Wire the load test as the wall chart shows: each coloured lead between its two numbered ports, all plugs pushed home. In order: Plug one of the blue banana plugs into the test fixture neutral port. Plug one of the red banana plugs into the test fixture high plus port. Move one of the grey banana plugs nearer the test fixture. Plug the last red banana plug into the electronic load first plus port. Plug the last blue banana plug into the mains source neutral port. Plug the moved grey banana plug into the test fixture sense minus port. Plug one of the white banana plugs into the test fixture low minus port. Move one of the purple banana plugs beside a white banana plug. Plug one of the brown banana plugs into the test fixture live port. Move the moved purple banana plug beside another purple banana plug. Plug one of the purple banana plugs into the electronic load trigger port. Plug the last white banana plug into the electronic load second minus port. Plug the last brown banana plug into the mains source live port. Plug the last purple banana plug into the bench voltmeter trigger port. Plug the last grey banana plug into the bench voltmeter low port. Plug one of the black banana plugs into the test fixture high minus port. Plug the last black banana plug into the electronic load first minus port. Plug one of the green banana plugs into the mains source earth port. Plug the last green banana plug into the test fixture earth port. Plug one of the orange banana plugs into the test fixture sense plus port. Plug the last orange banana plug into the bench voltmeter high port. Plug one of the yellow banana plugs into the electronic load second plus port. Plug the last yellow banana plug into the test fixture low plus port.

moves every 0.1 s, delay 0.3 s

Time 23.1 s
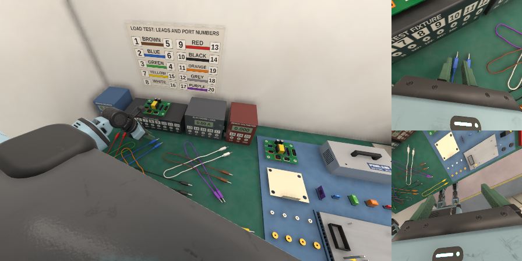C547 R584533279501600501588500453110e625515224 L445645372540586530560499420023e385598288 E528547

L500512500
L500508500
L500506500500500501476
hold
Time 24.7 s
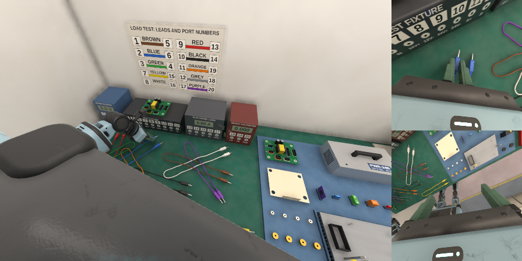C547 R584533278501600501588500453110e625515224 L443645373538586534566500425011e385598288 E528547

L465496516501472499500
L466499517501473500500
L471504516501476500500
L482511514501484500500
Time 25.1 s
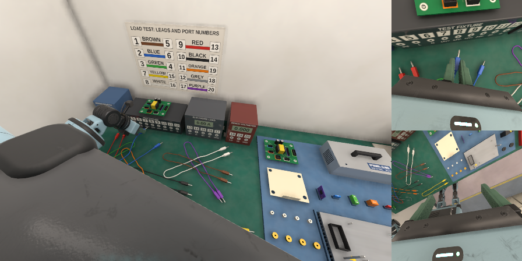C547 R584533279501600501588500453110e625515224 L429640380524585546589499455011e384599285 E528547

L493517511501492501500
L499512507
L501504505
hold
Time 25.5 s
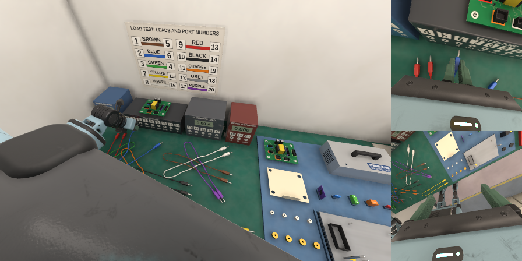C547 R584533279501600501588500453110e625515224 L421644385511585551598500478011e388602285 E528547

hold
hold
hold
L501500502500499499500
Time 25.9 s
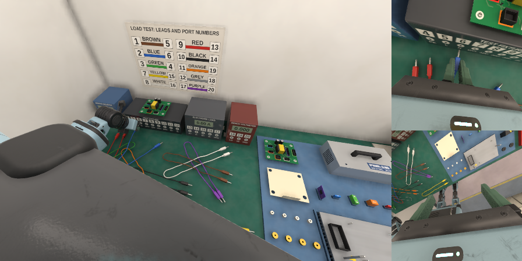C547 R584533279501600501588500453110e625515224 L421645387511585552598501478011e389603286 E528547

L503501505
L503501507500499500500
L502500508
L502500509
L502500509
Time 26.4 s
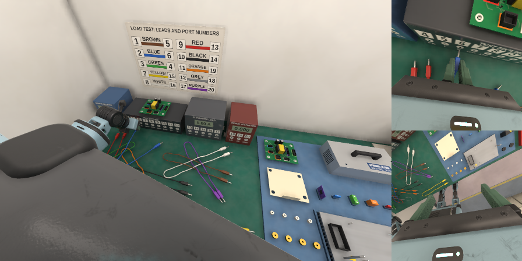C547 R584533279501600501588500453110e625515224 L422646388511585552598500479011e389603287 E528547

L501500507
hold
hold
L500500502500500500500
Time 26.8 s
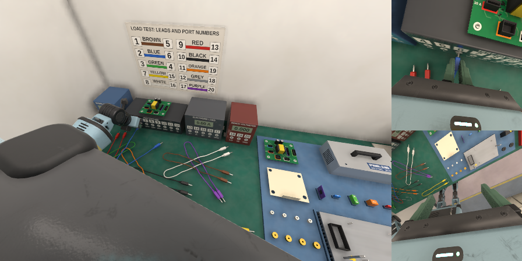C547 R584533279501600501588500453110e625515224 L423646391511585551598500480011e391603291 E528547

hold
hold
L500500504
L501500507
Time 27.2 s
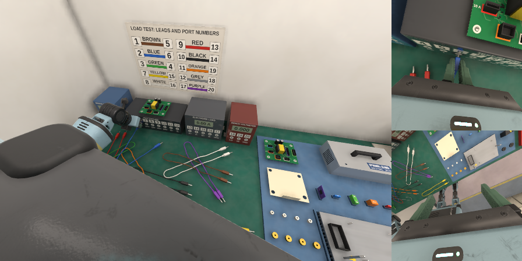C547 R584533279501600501588500453110e625515224 L423646392511585551598500479011e392603291 E528547

L501500511
L502500513
L502500513
L501500510
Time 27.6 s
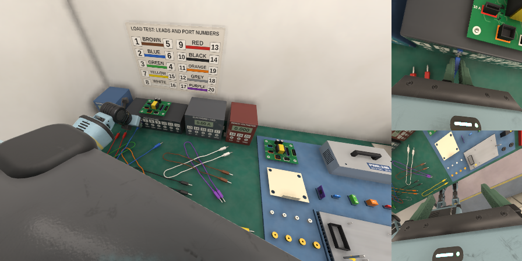C547 R584533279501600501588500453110e625515225 L423646393511586550598500479011e392602293 E528547

L500500505
L499500502
L499500501
hold
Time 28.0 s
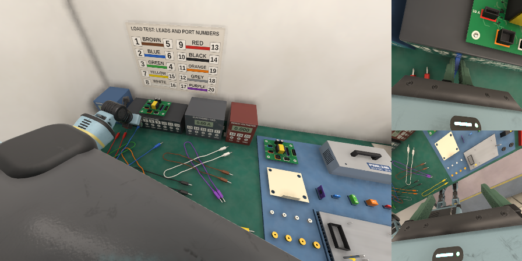C547 R584533279501600501588500453110e625515225 L424646394511586550598500479011e393602295 E528547

hold
L500500502501500500513
hold
hold
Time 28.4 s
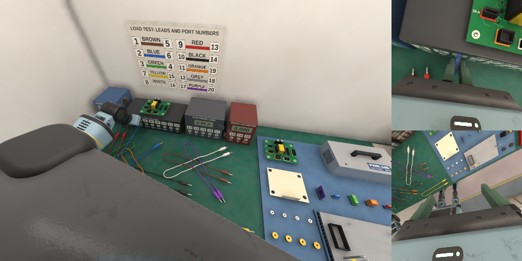C547 R584533279501600501588500453110e625515224 L423646394511586551598500479011e393602293 E528547

hold
L500499499
L499495496
L497489493500499500500
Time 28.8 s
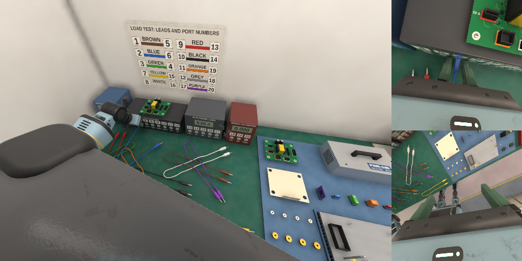C547 R584533279501600501588500453110e625515224 L423646394511585551598500479024e393602293 E528547

L489483486500498500500
L480482479499497500500
L468493478498494500500
L461506481498492500500
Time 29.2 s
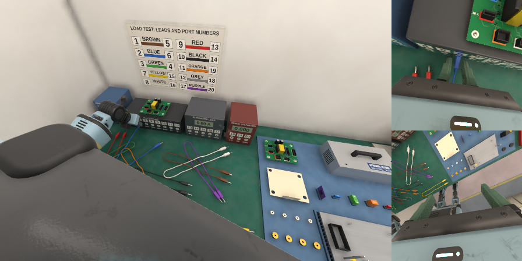C547 R584533279501600501588500453110e625515224 L422642392510585552598500480024e391602292 E528547

L466511486499494500500
L476508491499496500500
L488506498
L496505502
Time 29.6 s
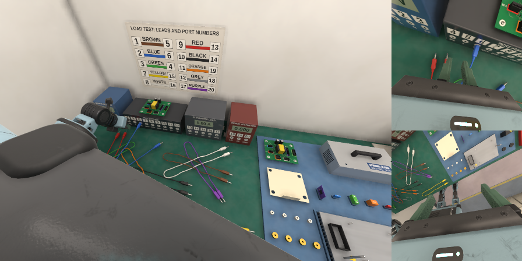C547 R584533279501600501588500453110e625515224 L408641383506586550599500489024e384599283 E528547

hold
hold
hold
L500504500500499500500
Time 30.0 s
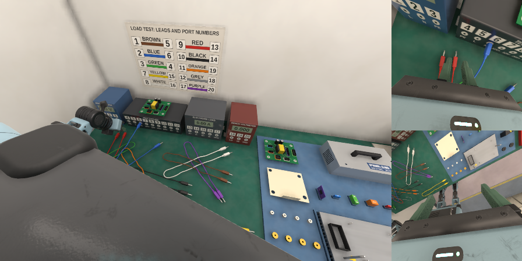C547 R584533279501600501588500453110e625515224 L404643382504587550600500492024e382599280 E528547

L500509501
L500516501500499500500
L500520500
L500519500500499500500
L500516500
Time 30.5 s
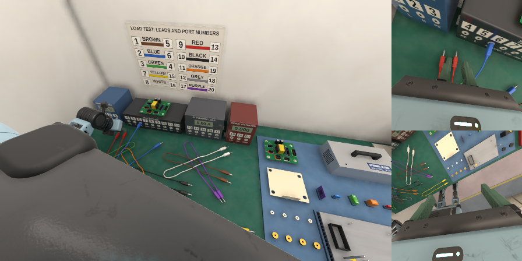C547 R584533279501600501588500453110e625515224 L404646382504587550600500493024e383601280 E528547

L500510500
L499506500
hold
hold
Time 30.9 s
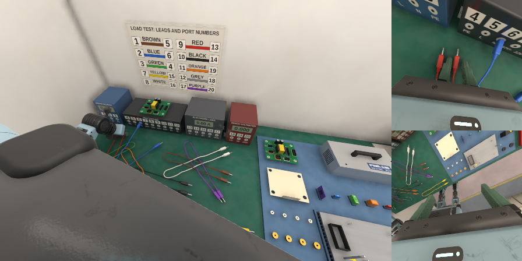C547 R584533279501600501588500453110e625515224 L404653382503587550600500494024e385603280 E528547

L500501500500500500476
hold
hold
hold
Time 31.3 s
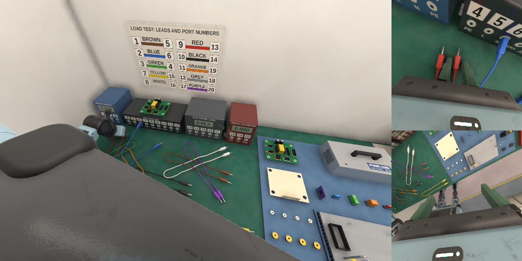C547 R584533279501600501588500453110e625515224 L403654382503587550600500494024e386603280 E528547

hold
hold
L500493500
L501484500
L508471499500501500500
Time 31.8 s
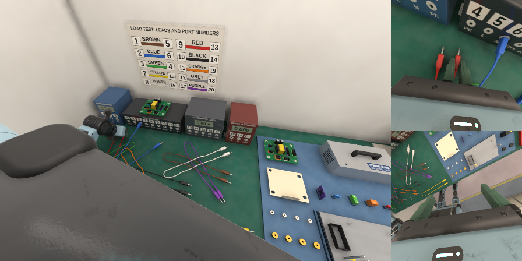C547 R584533279501600501588500453110e625515224 L404654382504586550600499494011e386603280 E528547

L519465497500502500500
L537474495501504500500
L553487493501506500500
L561495492500506500500
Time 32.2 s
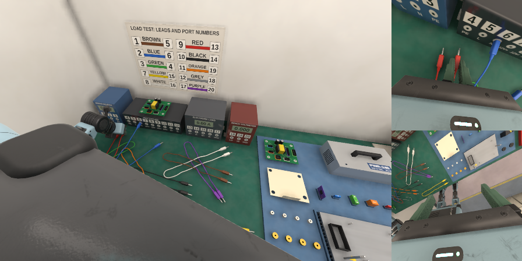C547 R584533279501600501588500453110e625515224 L405648382504587550600500493011e384601280 E528547

L561497492500506500500
L558501494501506500500
L552506496501505499500
L534512501500503499500
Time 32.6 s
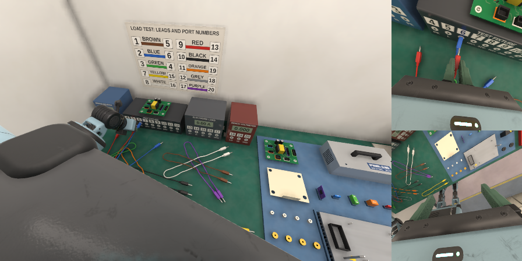C547 R584533279501600501588500453110e625515224 L425640379507586550599500486011e387603283 E528547

L515517505500502500500
L504513506
L501505504
L500499502
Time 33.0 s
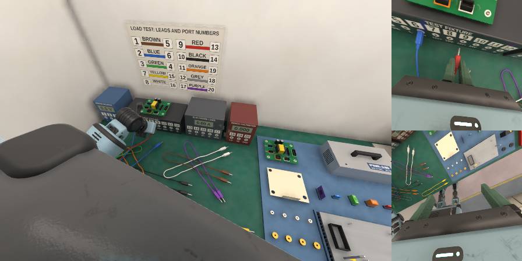C547 R584533279501600501588500453110e625515224 L446642378511586550598500479011e396608288 E528547

L500500501
hold
L500500500
hold
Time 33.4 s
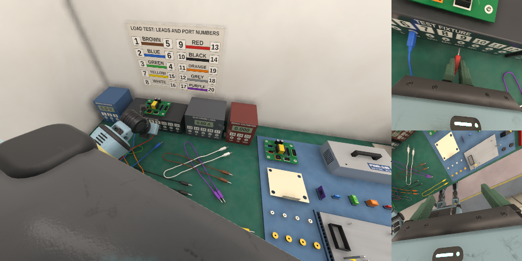C547 R584533279501600501588500453110e625515224 L447646380511586551598500478011e398609289 E528547

L501499503500499500500
L502499507
L503500509500499500500
L503500509
L502500509
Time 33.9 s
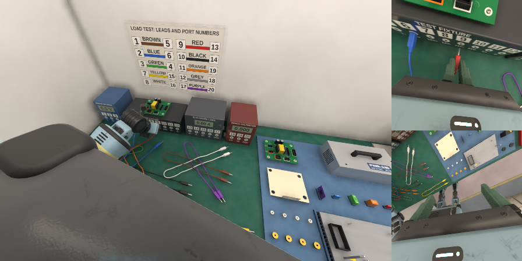C547 R584533279501600501588500453110e625515224 L447645381511586551598500479011e399609289 E528547

L502499511
L501500508
hold
hold
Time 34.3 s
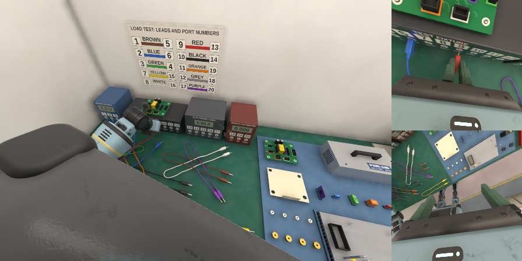C547 R584533279501600501588500453110e625515224 L448645384510586550598500479011e401609292 E528547

hold
hold
L500500505
L501500508
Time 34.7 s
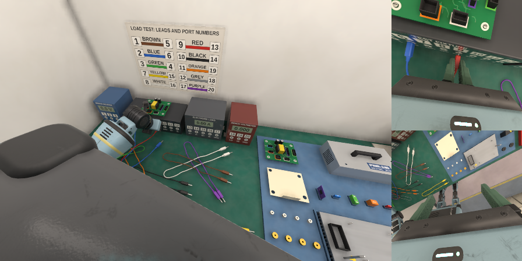C547 R584533279501600501588500453110e625515224 L449645385510586550598500479011e402609293 E528547

L501500511
L501500513
L501501512
hold
L500501506
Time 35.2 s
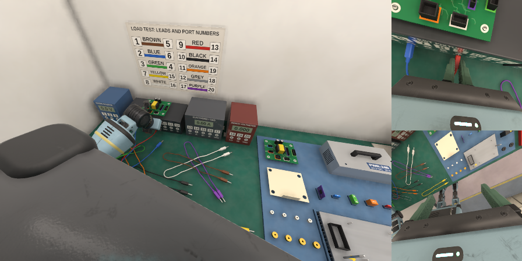C547 R584533279501600501588500453110e625515225 L449645387510586550598500479011e404608296 E528547

L499501503
L499501502
hold
hold
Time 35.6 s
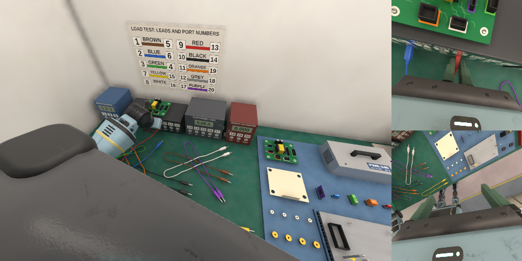C547 R584533279501600501588500453110e625515225 L449645388510586549598500479011e404608296 E528547

L500500500500500500500
hold
hold
hold
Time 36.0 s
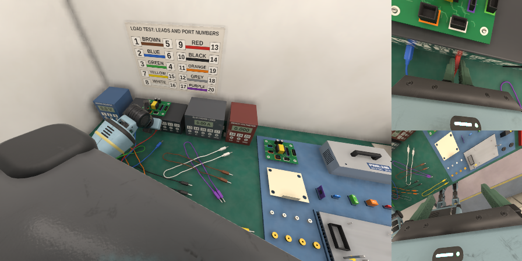C547 R584533279501600501588500453110e625515224 L449645387510586550598500479011e403609295 E528547

L500500500500500500513
hold
hold
hold
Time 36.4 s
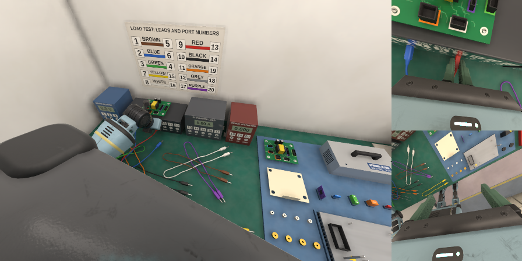C547 R584533279501600501588500453110e625515224 L449645387511586550598500479011e403609294 E528547

L499498499500499500500
L498492496501498500500
L493485491501495500500
L483479482500489500500
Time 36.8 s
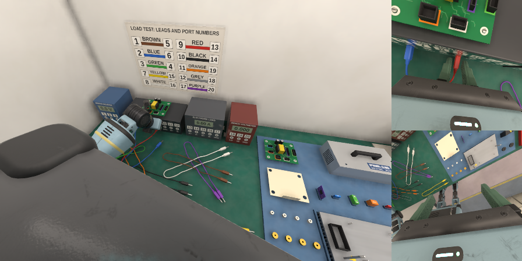C547 R584533279501600501588500453110e625515224 L449645387511586550598500479024e403609294 E528547

L471481477500483499500
L461491477500477499500
L454501478499472500500
L452506478499470500500
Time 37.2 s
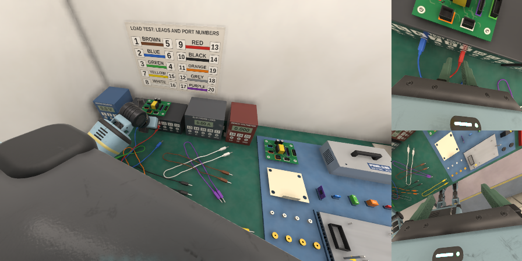C547 R584533279501600501588500453110e625515224 L444638381505585552600500491024e400608292 E528547

L451506478499471500500
L451506478500471500500
L452506478500471500500
L452506477499470500500
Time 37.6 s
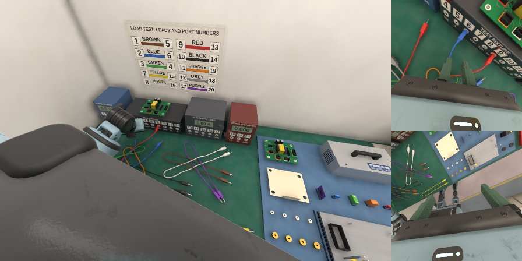C547 R584533279501600501588500453110e625515224 L424638372485586549595499531024e396610282 E528547

L452505477499471500500
L454505477500472500500
L459505479500475500500
L470504484499481500500e499501495
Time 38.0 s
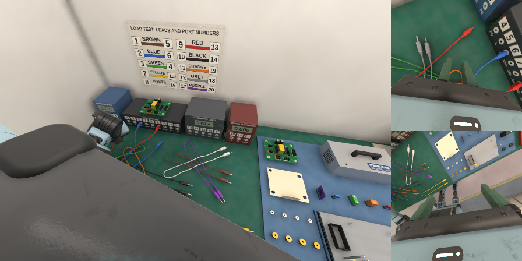C547 R584533279501600501588500453110e625515224 L404640362466586537574499568024e395613274 E528547

L480503491499488500500
L489503497500494500500
L495503501
hold
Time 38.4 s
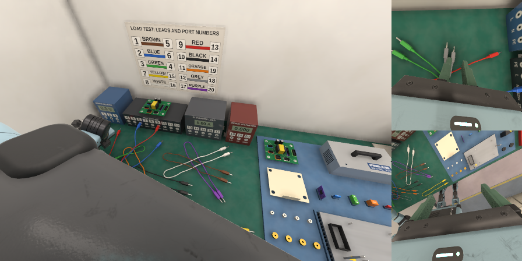C547 R584533278501600501588500453110e625515224 L388642354456587524548500588024e396615269 E528547

hold
L500500500
hold
L498501501500500500497
L494504503
L489509506500500500494
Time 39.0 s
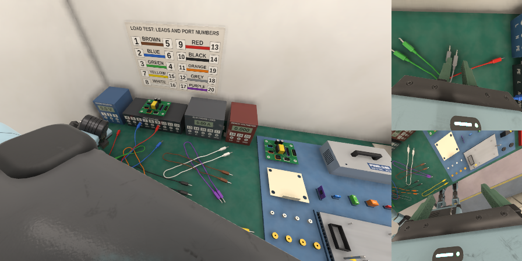C547 R584533278501600501588500453110e625515224 L386643354456587523546500589024e396615269 E528547

L484515509
L484519508
L490520505
L496517502
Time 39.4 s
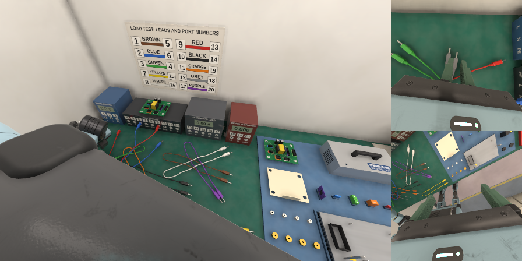C547 R584533278501600501588500453110e625515224 L384645355456587523545500589017e395614269 E528547

L500510500
L501511498
L506511496
L512511493
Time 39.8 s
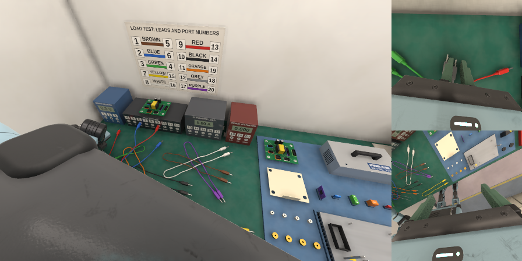C547 R584533278501600501588500453110e624515224 L379652358455586523545500589017e396614270 E528547

L518511490
L519511489
L513510493
L508510496498500496493
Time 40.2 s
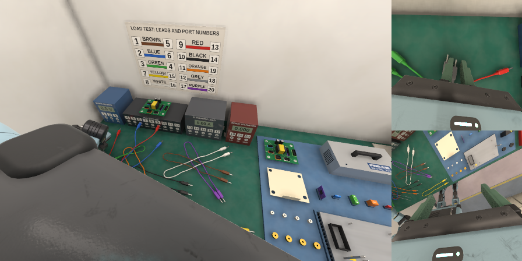C547 R584533279501600501588500453110e625515224 L380652358453585524546500589017e396615269 E528547

L507510496
hold
hold
L503511496
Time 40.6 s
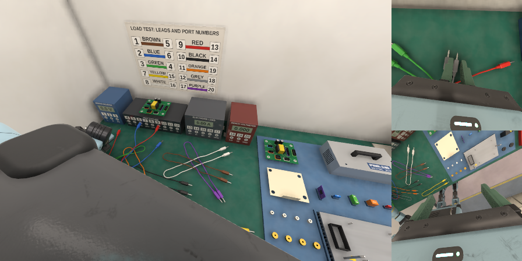C547 R584533279501600501588500453110e625515224 L383651356453585524546501589013e397616268 E528547

L502513496
L502515496498499498494
L501515494498499498494
L501515494498499497494
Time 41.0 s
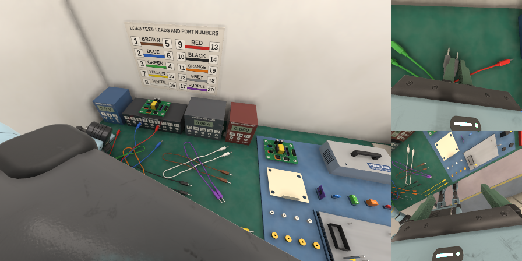C547 R584533278501600501588500453110e624515224 L384652356454585524546500589011e397616268 E528547

hold
hold
hold
L499501501500500500500
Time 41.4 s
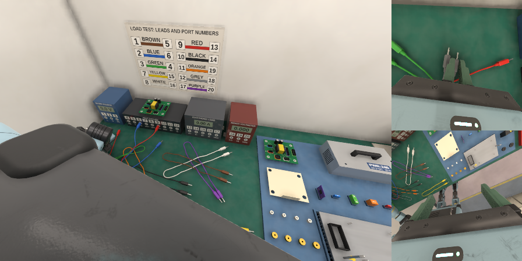C547 R584533279500600501588500453110e624515224 L384652357454585525546499589010e397616268 E528547

hold
hold
hold
hold
L500500500
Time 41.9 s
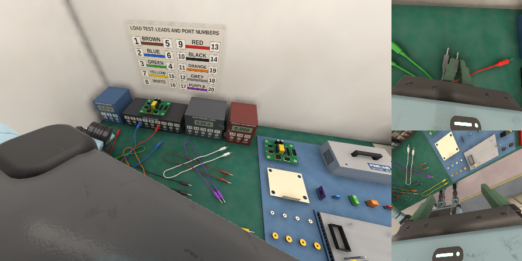C547 R584533278501600501588500453110e625515224 L385652356454585525546499589010e398616267 E528547

hold
hold
hold
L500500500500500500513
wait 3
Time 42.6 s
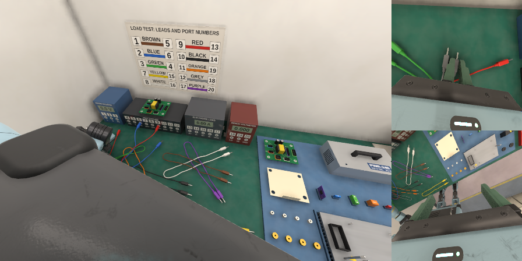C547 R584533278501600501588500453110e625515224 L385652356454585525546498589010e398616268 E528547

L500502499
L501505496498500499500
L501503494497499498500
L501491496
L500481499
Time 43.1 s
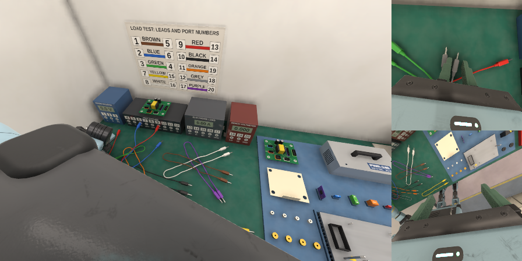C547 R584533278501600501588500453110e625515224 L385652356454585526546498589023e398616268 E528547

L500481500
L500487500
L500492500
hold
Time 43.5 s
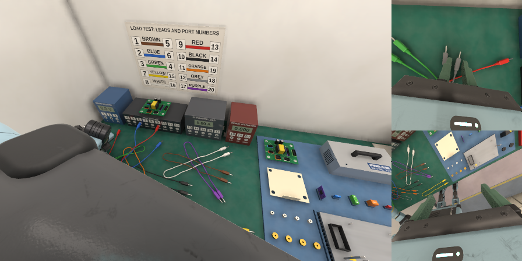C547 R584533278501600501588500453110e625515224 L385649355455586523546500589023e398616268 E528547

L500499500
hold
hold
hold
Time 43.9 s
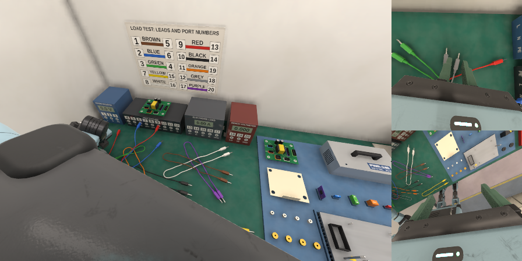C547 R584533278501600501588500453110e625515224 L385644355455586523545500589023e397615269 E528547

L501504500500502500500
L502508501500503500497
L503513502500504500500
L503516502500504500500
L501517501500503500500
L500514500
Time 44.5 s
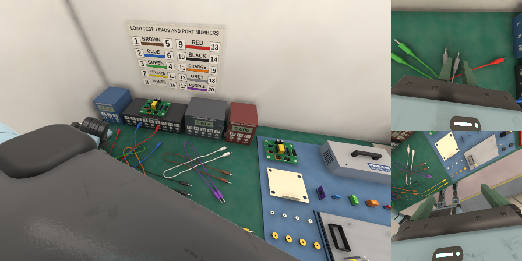C547 R584533278501600501588500453110e625515224 L386646355456586524547500588020e397615268 E528547

L500509500
L501504500
L500502500
L500501500
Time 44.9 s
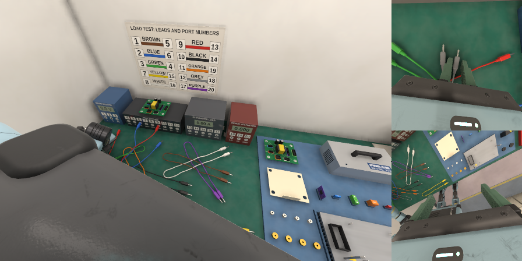C547 R584533278501600501588500453110e625515224 L386653356457586526551500586020e398616267 E528547

hold
L500500500499500500490
hold
L500500500500500500500
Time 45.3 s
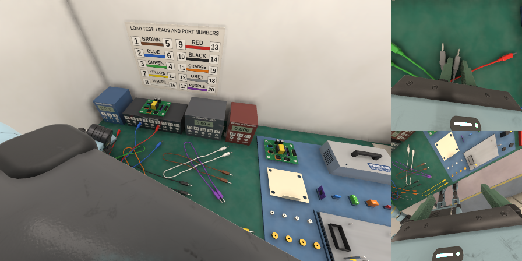C547 R584533278501600501588500453110e625515224 L386654356457586526551500586020e398617266 E528547

hold
hold
L500503500
L500506500500500500494
L500506500500500500494
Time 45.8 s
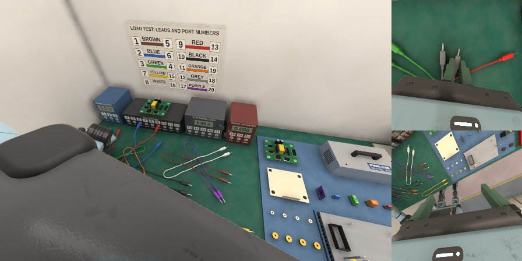C547 R584533278501600501588500453110e625515224 L386654356457587525551500586011e398617267 E528547

L500505500500500500494
hold
hold
hold
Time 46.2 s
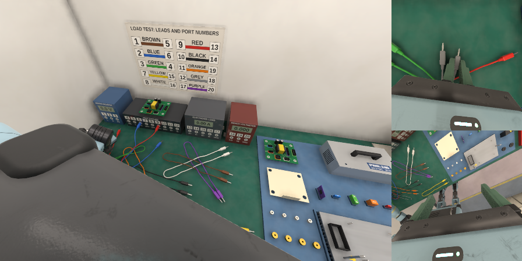C547 R584533279501600501588500453110e624515224 L386654356456586526551500586012e398617267 E528547

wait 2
L500497501499502499500
L502487501499504499500e491495500
L507473501500510500500
L514467500500517500500
